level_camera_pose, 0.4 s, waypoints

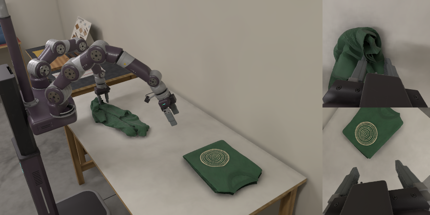R 15 821 1322, 38 92 -5, -13 0 -99, 94. L -486 1105 2044, 0 100 -1, 85 1 53, 44. Base. Camera 1137, -3 50 87, 100 6 0
R504705580538592495487500401094 L378776761500600499585501553044 B500500500

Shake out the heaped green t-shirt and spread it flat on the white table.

R484709594532595500508497400089 L379763761499600499594501535044
